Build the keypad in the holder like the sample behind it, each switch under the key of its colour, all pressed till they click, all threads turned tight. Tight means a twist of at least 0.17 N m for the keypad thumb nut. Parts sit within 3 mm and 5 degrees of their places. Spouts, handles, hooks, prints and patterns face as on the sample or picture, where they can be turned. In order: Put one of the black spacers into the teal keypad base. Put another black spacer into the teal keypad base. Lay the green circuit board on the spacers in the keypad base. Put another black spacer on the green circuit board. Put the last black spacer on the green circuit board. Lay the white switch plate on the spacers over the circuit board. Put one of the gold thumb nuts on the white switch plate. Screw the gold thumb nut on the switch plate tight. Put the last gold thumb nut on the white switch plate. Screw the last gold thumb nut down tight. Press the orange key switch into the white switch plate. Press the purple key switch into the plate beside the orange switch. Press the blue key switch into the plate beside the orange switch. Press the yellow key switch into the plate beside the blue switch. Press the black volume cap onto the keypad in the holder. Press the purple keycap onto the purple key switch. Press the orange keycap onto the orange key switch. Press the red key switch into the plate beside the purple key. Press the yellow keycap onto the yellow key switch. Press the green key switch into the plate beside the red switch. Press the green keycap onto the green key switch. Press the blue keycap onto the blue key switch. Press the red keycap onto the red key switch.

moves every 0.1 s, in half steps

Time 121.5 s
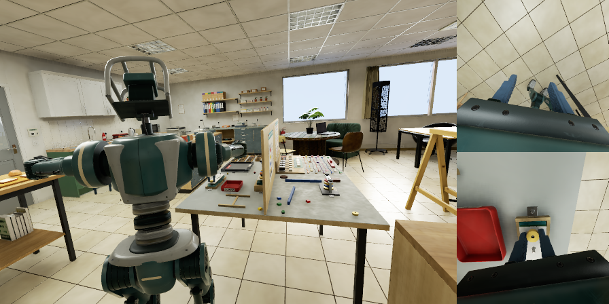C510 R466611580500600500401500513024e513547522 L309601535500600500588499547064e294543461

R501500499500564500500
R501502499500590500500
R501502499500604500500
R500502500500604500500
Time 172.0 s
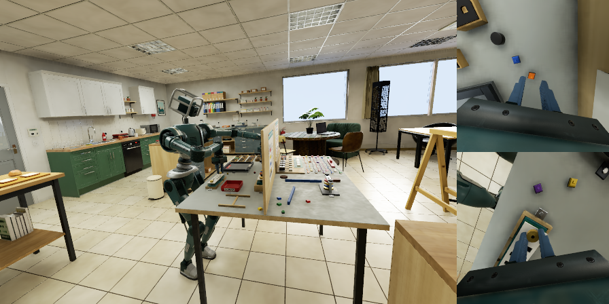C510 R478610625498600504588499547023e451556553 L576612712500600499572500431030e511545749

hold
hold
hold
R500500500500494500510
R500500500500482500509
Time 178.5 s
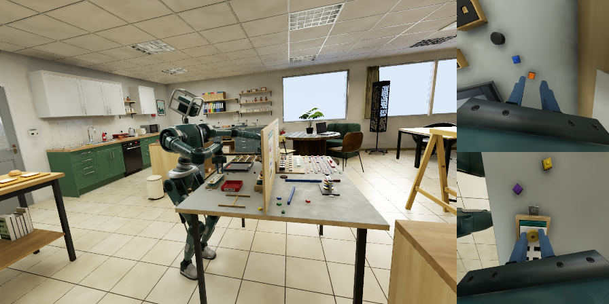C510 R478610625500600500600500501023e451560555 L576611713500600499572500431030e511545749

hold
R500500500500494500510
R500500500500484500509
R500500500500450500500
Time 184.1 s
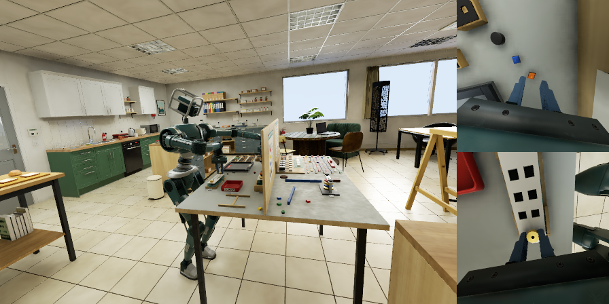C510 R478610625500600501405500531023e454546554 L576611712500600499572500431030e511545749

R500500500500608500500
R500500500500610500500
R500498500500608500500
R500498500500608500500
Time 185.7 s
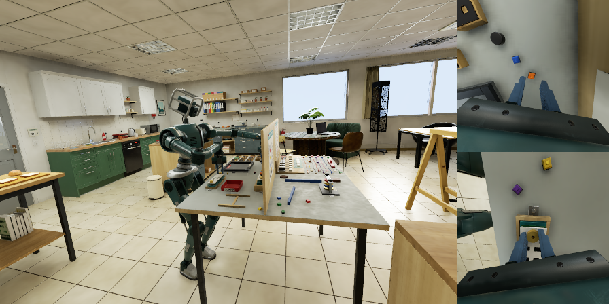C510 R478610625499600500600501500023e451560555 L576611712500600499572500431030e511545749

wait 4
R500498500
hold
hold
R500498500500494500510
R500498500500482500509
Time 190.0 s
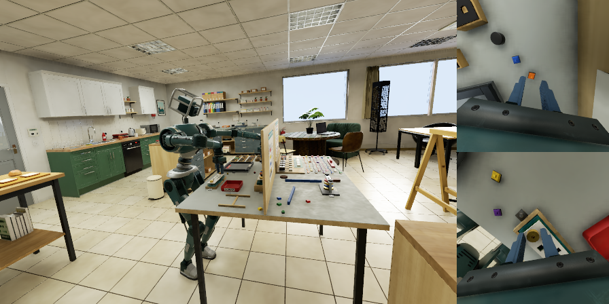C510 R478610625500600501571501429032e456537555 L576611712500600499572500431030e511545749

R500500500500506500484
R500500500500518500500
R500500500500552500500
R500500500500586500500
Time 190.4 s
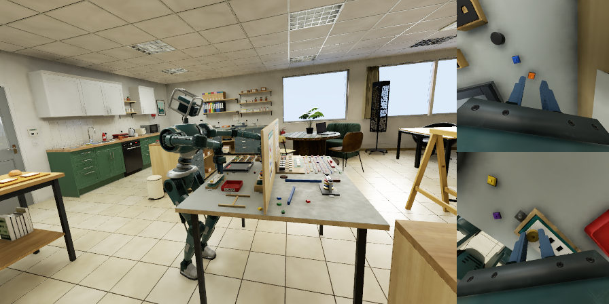C510 R478610625500600501558501419023e455537555 L576611712500600499572500431030e511545749

R500500500500604500500
R500500500500608500492
R500500500500610500500
R500500500500608500500e499508499
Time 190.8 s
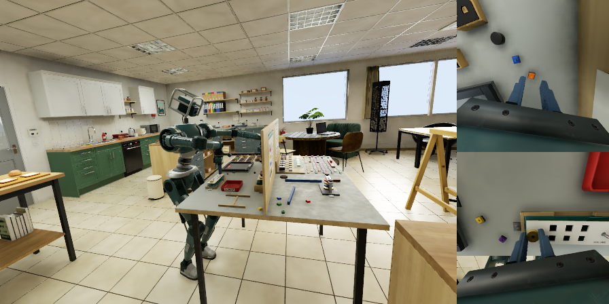C510 R478610625500600501495501400023e455540555 L576611712500600499572500431030e511545749

R499500501500606500500
R499500501500608500500
R500500500500608500500
R500502500500608500500
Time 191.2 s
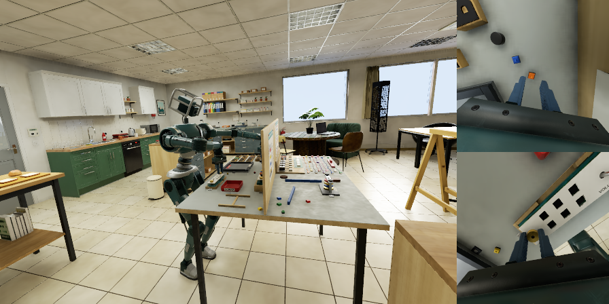C510 R478610625500600501421500439023e455542554 L576611712500600499572500431030e511545749

R500502500500608500500
R500502500500608500500e499508499
R500502500500608500500
R500502500500608500500
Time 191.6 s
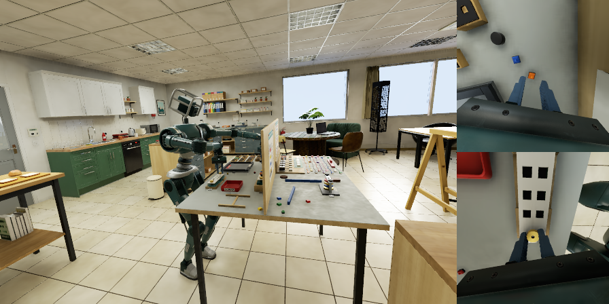C510 R478610625500600501400500503023e454544554 L576611712500600499572500431030e511545749

R500502500500608500500
R500502500500608500500
R500502500500610500500
R500502500500602500500
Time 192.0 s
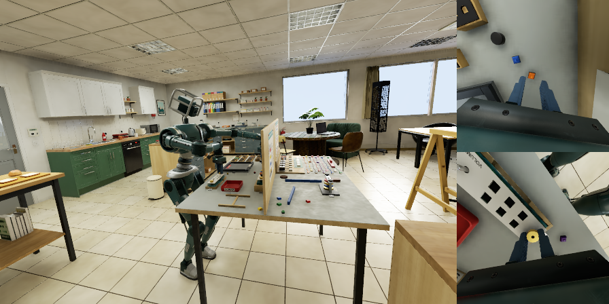C510 R478610625500600501438499578023e453548554 L576611713500600499572499431030e511545749

R501502499500580500500
R501502499500554500500
R501502499500540500500
R501502499500536500500
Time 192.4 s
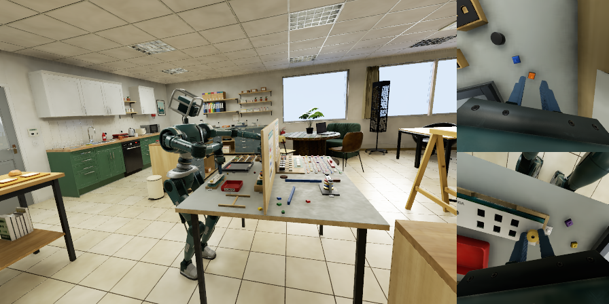C510 R478610625500600501479499598023e453550554 L576611713500600499572499431030e511545749

R501502499500536500500
R501502499500540500500
R501502499500564500500
R501502499500590500500
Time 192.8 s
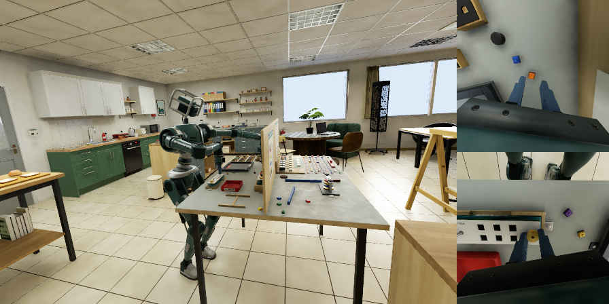C510 R478610625500600500512500599023e453552554 L576611713500600499572499431030e511545749

R501502499500604500500
R501502499500608500500e497514503
R501502499500610500500
R501502499500610500500
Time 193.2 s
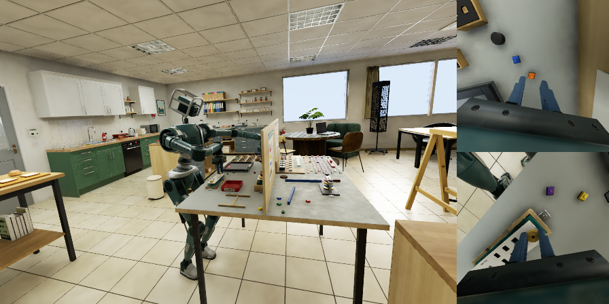C510 R478610625500600500578500563023e452556554 L576611713500600499572499431030e511545749

R501502499500608500500
R501502499500600500500
R501502499500566500500
R501502499500526500500
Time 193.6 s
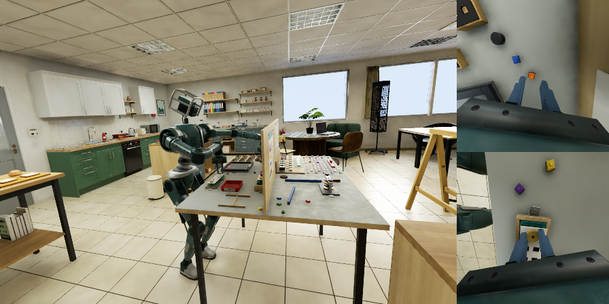C510 R478610625499600500600500503023e451560555 L576611713500600499572499431030e511545749

hold
hold
R501502499500494500510
R501502499500482500509
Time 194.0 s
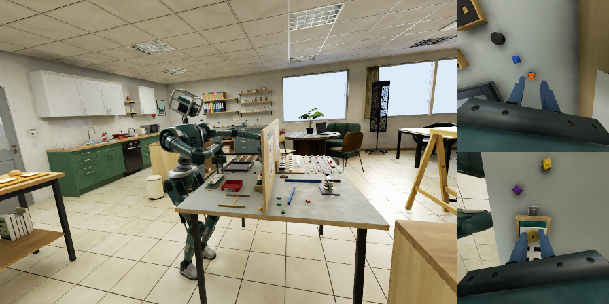C510 R478611625499600500600501501026e451560555 L576611713500600499572499431030e511545749

R500502500500446500500
R500500500500412500500
R499500501500396500500
R500500500500392500500
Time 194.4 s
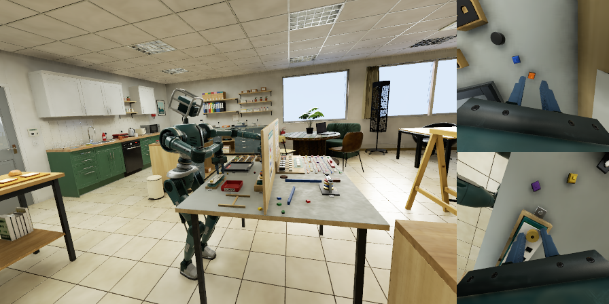C510 R478611625500600500586500551032e451557555 L576611712500600499572500431030e511545749

R500500500500390500500
R500500500500392500500
R500500500500392500500e506474497
R500500500500392500500
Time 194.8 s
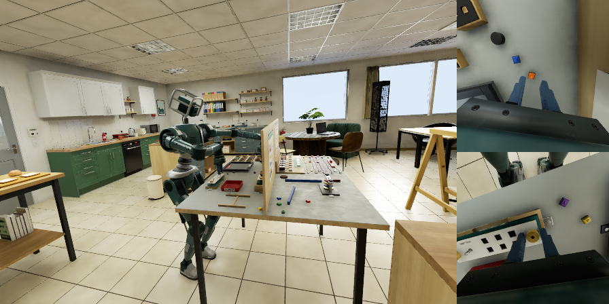C510 R478611625500600500525500597032e453553554 L576611712500600499572500431030e511545749

R500500500500392500500
R499500501500392500500
R499500501500390500500
R500500500500390500500
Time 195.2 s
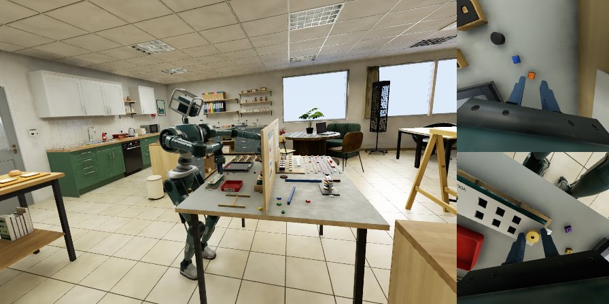C510 R478611625500600500449500586032e453549554 L576611712500600499572500431030e511545749

R500500500501392501500
R500500500501392501500
R500500500500392500500
R500500500500392500500
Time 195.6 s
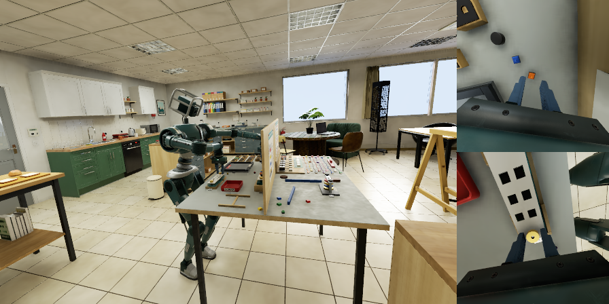C510 R478611625499600501403499526032e454546554 L576611712500600499572500431030e511545749

R500500500500392500500
R501500499500392500500e503480500
R500500500500392500500
R500500500500392500500
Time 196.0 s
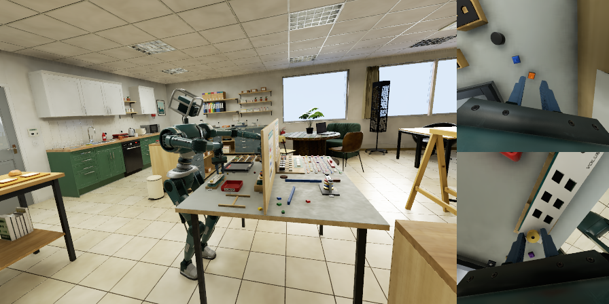C510 R478611625500600501413500451032e455542554 L576611713500600499572499431030e511545749

R499500499500392500500
R500500500500392500500
R500500500500394500500
R500500500499392501500
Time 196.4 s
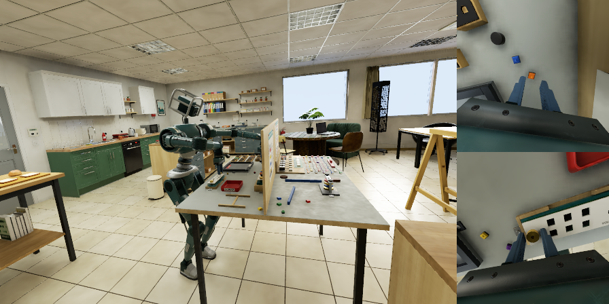C510 R478611625500600501472500404032e455540555 L576611713500600499572500431030e511545749

R500500500499390501500
R500500500500390500500
R500500500500392500500
R500500500500398500500
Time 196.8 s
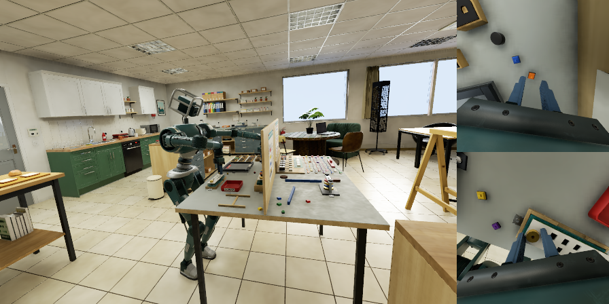C510 R478611625500600500548500412032e456538555 L576611712500600499572500431030e511545749

R500500500500434500500
hold
R500500500500496500500
hold
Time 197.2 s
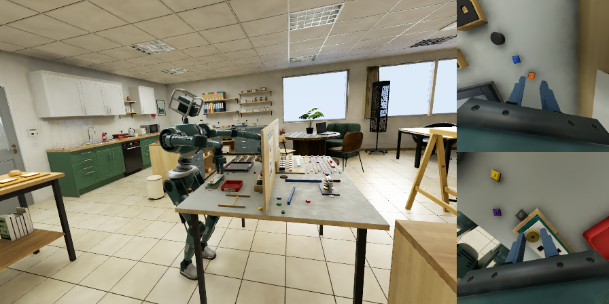C510 R478611625500600500571500430032e456537555 L576611712500600499572500431030e511545749

R500500500
R500500500499502501484
R500500500500506500500
R500500500500516500500
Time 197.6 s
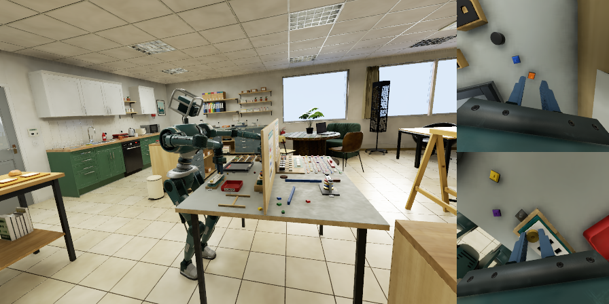C510 R478611625500600500569500428023e456537556 L576611713500600499572500431030e511545749

R500500500500550500500e501496501
R500500500500586500500
R500500500500606500492
R500500500500608500500
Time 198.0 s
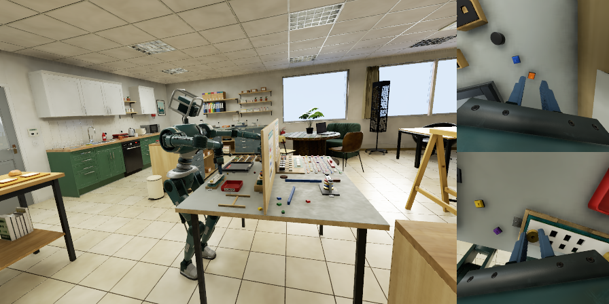C510 R478611625499600500525500403023e456538555 L576611713500600499572500431030e511546749

R500500500500608500500
R500500500500608500500
R500500500500608500500
R500500500500608500500
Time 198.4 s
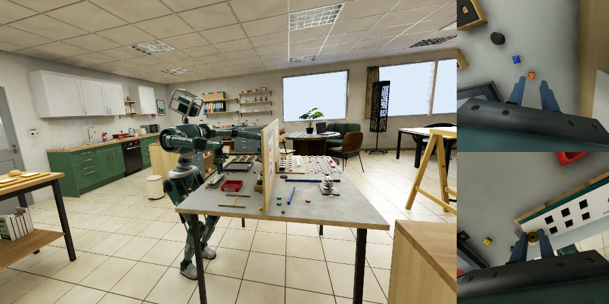C510 R478611625499600501442500418023e455541555 L576611712500600499572499431030e511546749

R500500500500608500500
R500500500500608500500
R500500500500608500500
R500498500500610500500
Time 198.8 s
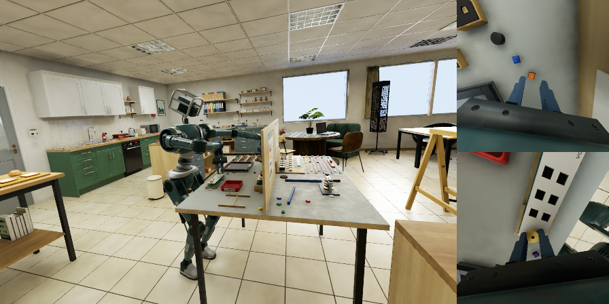C510 R478611625499600501404499473023e454544554 L576611713500600499572499431030e511546749

R500498500500608500500
R500500500499608499500
R500500500499608499500
R500498500500610500500
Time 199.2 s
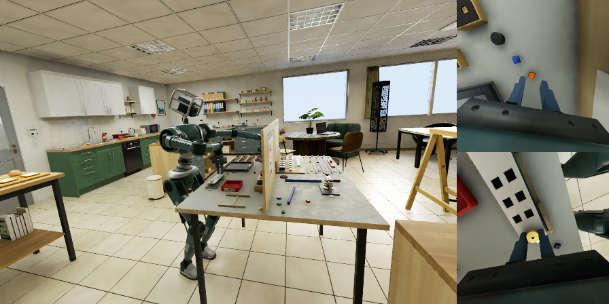C510 R478611625500600501412499548023e454547554 L576611713500600499572500431030e511546749

R500498500500610500500
R500500500500610500500e499510501
R500500500500608500500
R500498500500608500500
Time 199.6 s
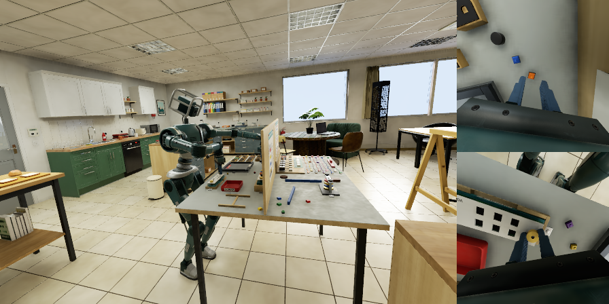C510 R478611625500600501481499598023e453550554 L576611713500600499572500431030e511546749

R500498500499608499500
R500498500499608499500
R500498500500608500500
R500498500500608500500
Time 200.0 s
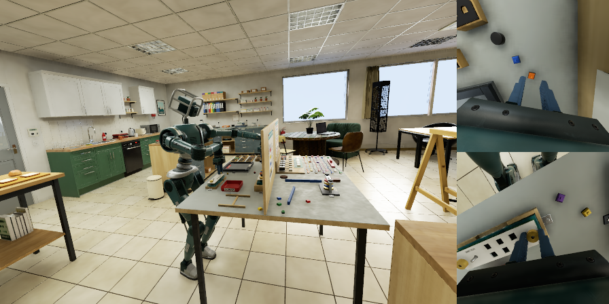C510 R478611625500600501556499583023e452554554 L576611712500600499572500431030e511546749

R500500500500610500500
R500500500500608500500
R500500500500608500500
R500498500500602500500
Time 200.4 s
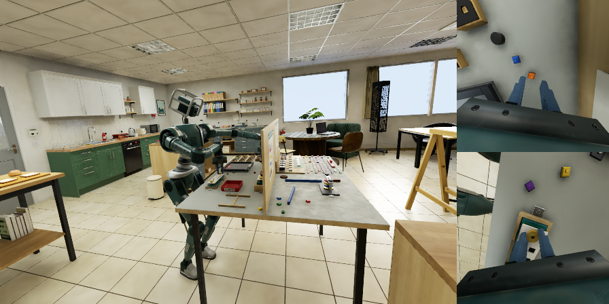C510 R478611625500600500598500520023e451559555 L576611712500600499572500431030e511546749

R500498500500564500500
R500500500500526500500
hold
hold
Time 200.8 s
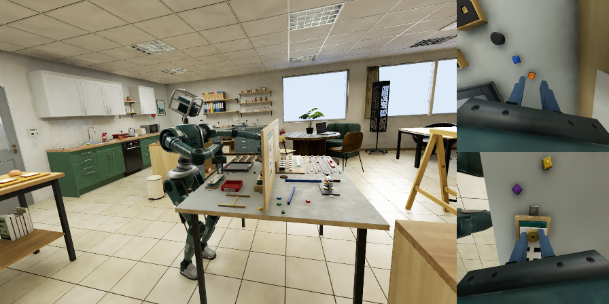C510 R478611625500600500600500500023e451561555 L576611713500600499572500431030e511546749

R500498500500494500510
R500498500500482500509e503488497
R500498500500448500500
R500500500500414500500
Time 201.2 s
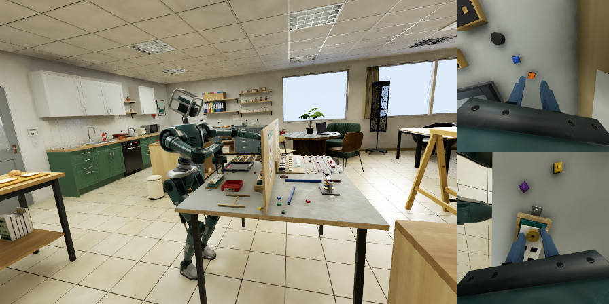C510 R478611625500600500597500526032e451559555 L576611713500600499572499431030e511545749

R500500500500396500500
R500500500500392500500
R500500500500390500500
R500500500500392500500
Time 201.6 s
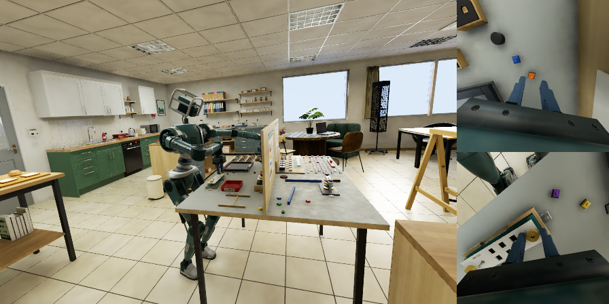C510 R478611625500600500551500586032e452555554 L576611713500600499572500431030e511545749

R500500500500392500500
R500500500500392500500
R500500500500392500500e504476498
R500500500500392500500
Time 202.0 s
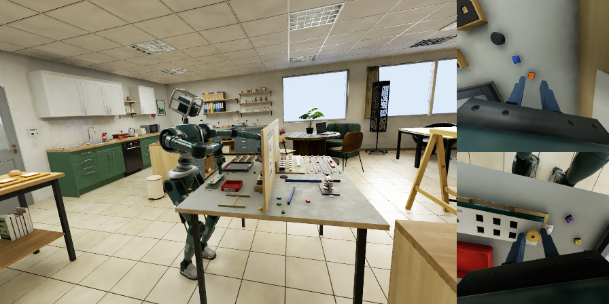C510 R478611625500600500476500597032e453550554 L576611712500600499572499431030e511545749

R500500500500392500500
R500502500499392501500
R500500500500392500500
R500500500500392500500
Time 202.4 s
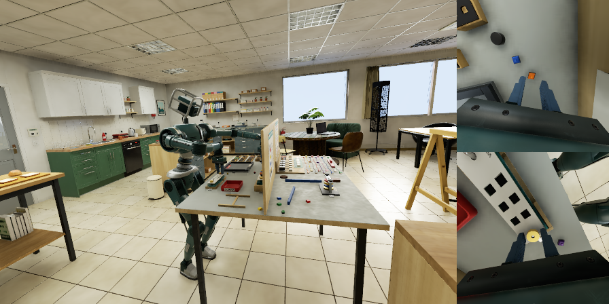C510 R478611625500600501415500553032e454547554 L576611713500600499572500431030e511545749

R500500500500390500500
R499500501501392501500
R500500500501392501500
R500500500500392500500
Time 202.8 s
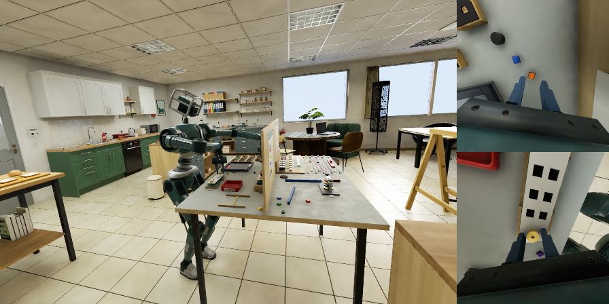C510 R478611625499600501403500477032e454544554 L576611712500600499572500431030e511545749

R500500500500392500500
R500500500500394500500
R500500500500392500500e506478505
R500500500500390500500
